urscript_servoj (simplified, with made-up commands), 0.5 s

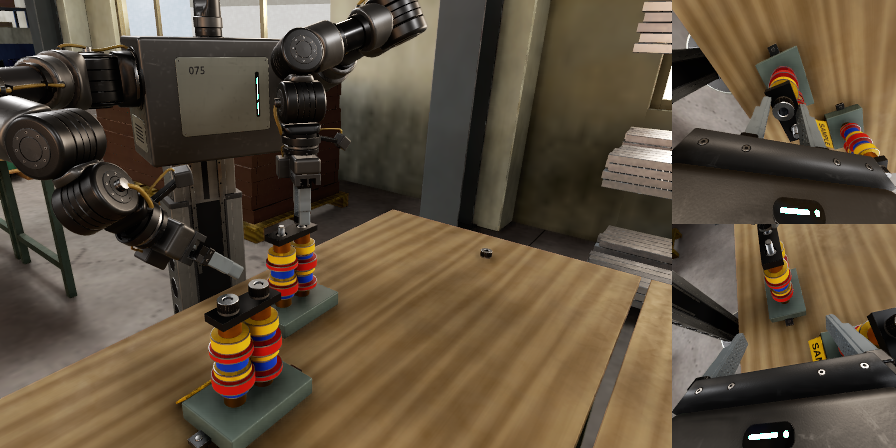R joints 94 46 -103 93 -50 42 -138, 518 -194 187, -22 71 -67, 96 29 0, 110. L joints 112 1 -107 104 -69 17 84, 456 10 202, 0 0 -100, 95 -31 0, 36. Torso joints 757. Base. Camera 1176 -405 518, -76 52 -37, 56 83 2
right: servoj([1.6355, 0.8048, -1.7980, 1.6174, -0.8684, 0.7375, -2.4145])
right: rq_move(0)
left: servoj([1.9503, 0.0199, -1.8664, 1.8071, -1.2060, 0.3003, 1.4663])
left: rq_move(171)
set_torso([0.757])
set_base([0.000, 0.000, 0.0000])

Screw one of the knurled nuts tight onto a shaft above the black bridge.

right: servoj([1.6337, 0.8054, -1.7989, 1.6170, -0.8673, 0.7370, -2.4163])
left: servoj([1.9394, 0.0198, -1.8537, 1.8065, -1.2223, 0.2903, 2.6935])
set_torso([0.758])
set_base([0.000, 0.000, -0.0003])
